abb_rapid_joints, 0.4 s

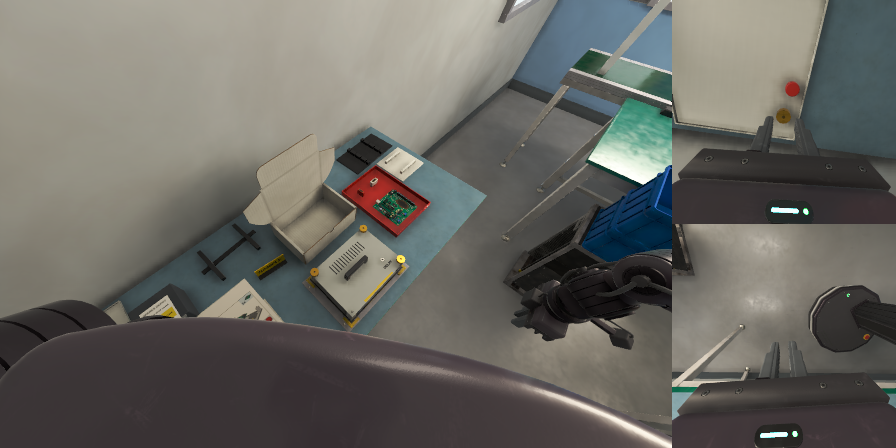R joints 96 92 -124 118 -65 -12 53, 308 -400 132, 0 1 -100, -87 49 0, 12. L joints 126 119 -140 37 -66 4 75, 9 752 54, 0 0 -100, -86 51 0, 30. Torso joints 845. Base. Head 10 58. Camera 119 13 742, 52 9 -85, 17 -99 0
T_ROB_R: MoveAbsJ [96.2,91.7,-124.0,117.7,-65.0,-12.3,52.7], vmax, fine, tool0;
T_ROB_R: g_MoveTo 12.5;
T_ROB_L: MoveAbsJ [126.1,119.3,-140.4,36.7,-66.0,3.6,75.0], vmax, fine, tool0;
T_ROB_L: g_MoveTo 30.5;
Set_torso [845.3];
Set_base [0.0,0.0,0.0];
Set_head [9.9,57.9];

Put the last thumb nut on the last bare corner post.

T_ROB_R: MoveAbsJ [96.2,91.8,-124.0,117.7,-65.0,-12.3,52.6], vmax, fine, tool0;
T_ROB_L: MoveAbsJ [143.7,119.2,-147.8,21.4,-65.7,-1.1,63.6], vmax, fine, tool0;
Set_base [0.1,-0.1,0.0];
Set_head [9.8,57.9];
